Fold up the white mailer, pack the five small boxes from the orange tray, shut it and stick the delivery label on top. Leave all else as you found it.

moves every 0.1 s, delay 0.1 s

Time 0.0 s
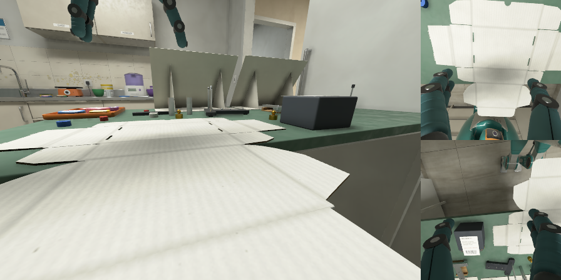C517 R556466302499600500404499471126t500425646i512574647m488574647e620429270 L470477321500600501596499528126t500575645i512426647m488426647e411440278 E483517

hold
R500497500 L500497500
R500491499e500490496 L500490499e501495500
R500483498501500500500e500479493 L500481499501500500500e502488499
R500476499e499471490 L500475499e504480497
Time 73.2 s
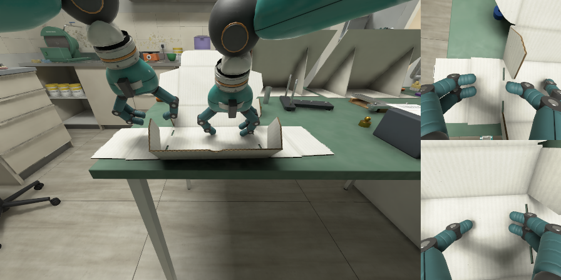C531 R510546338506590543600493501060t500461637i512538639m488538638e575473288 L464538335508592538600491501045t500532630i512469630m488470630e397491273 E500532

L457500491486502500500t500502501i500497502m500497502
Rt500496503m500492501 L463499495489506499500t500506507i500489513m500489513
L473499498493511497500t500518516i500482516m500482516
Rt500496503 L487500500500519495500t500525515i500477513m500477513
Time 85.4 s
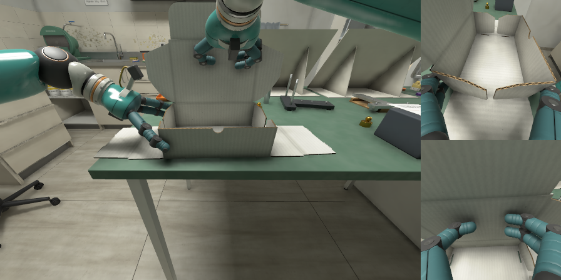C532 R508508352499551586600499501044t500468630i512529630m488529630e580496281 L477542331583556506507500400126t500588638i512414640m488418642e395510261 E500532

R500508525i500502501 Lm500501500
R500506514
R500504499e503500500
R500502481e508502498
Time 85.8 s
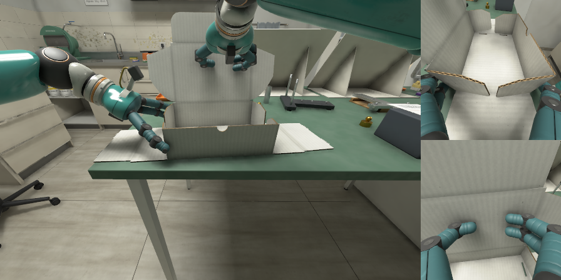C532 R508510360499551586600499501044t500469629i512531631m488530630e577496281 L477542331583556506507500400126t500589637i512412638m488419642e395510260 E500532

R500499465e510505495
R503498458499500500500e511506494 Lm500499500
R508499459498500500500i500499500e513506493
R522504469492500501500e522504491
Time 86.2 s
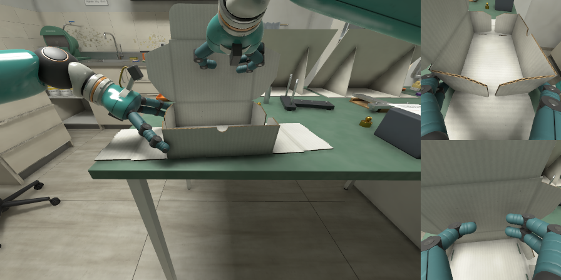C532 R508509347499551586600499502045t500469629i512531631m488530630e581497280 L477542331583556506507500400126t500589637i512414640m488419642e395510261 E500532

R539509483484500502500e533499488
R548513492480500502500e539496485
R551513495479500502500e538493483
R551513496479499502500e535492482
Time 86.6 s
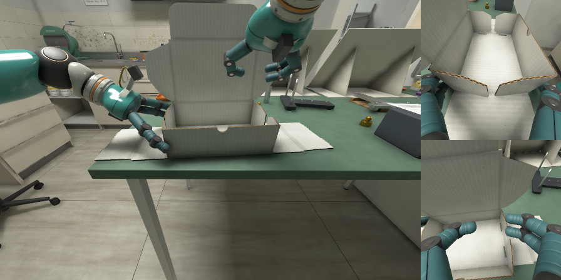C532 R525514337497569572600503502044t500469629i512530631m488530630e594497275 L477542331583556506507500400126t500588637i512414640m488418642e395511260 E500532

R551514497479499501500e532491481
R551515497480500501500e528491483
R550514497480500502500
R546518497479499502500
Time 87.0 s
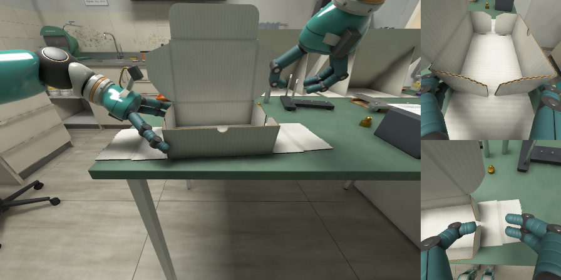C532 R548520335494588547600506502044t500469629i512530631m488530630e608493267 L477542331583556506507500400126t500588637i512414640m488418642e395510260 E500532

R540520498480499501500
R530526498481500500500
R521530499481499500500
R515531500483499499500
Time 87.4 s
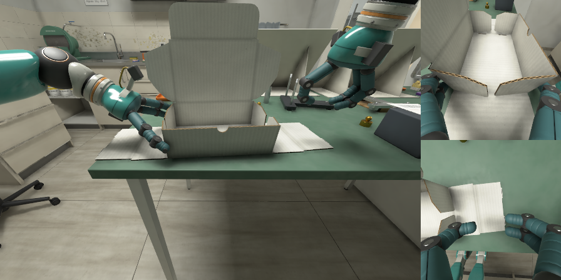C532 R563530333491598519600508501044t500469629i512530631m488530630e613492263 L477542331583556506507500400126t500588638i512414640m488418642e395510261 E500532

R513530500484499499500
R508520499489499500500
R503508499
hold
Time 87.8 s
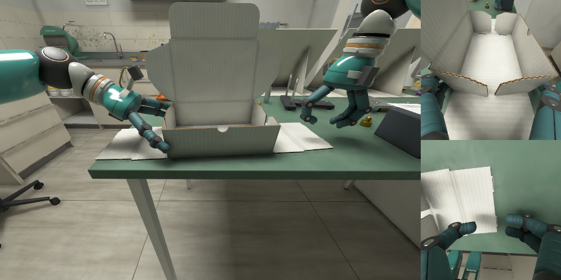C532 R567541333491600498600509502044t500469629i512530631m488530630e608494267 L477542331583556506507500400126t500588637i512414640m488418642e395510260 E500532

hold
R500505510501498499500
R500510518501496499500
R498514516501496500500
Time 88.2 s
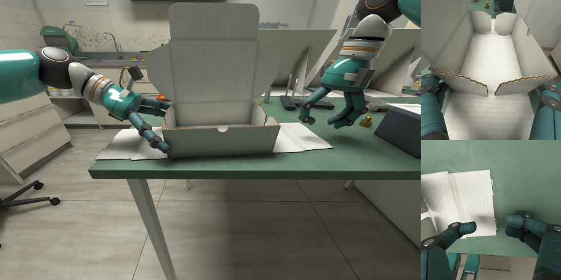C532 R567542335492600499600508504044t500469629i512530631m488530630e607494268 L477542331583556506507500400126t500588638i512414640m488418642e395510261 E500532

R497515509501497500500
R498511504
hold
hold
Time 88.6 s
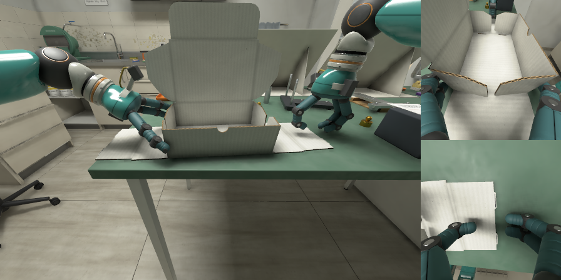C532 R566547339492600499599508507044t500469629i512530631m488530630e602495270 L477542331583556506507500400126t500588638i512414640m488418642e395511261 E500532

hold
R500501500
R500504500
R500506500
R500506500
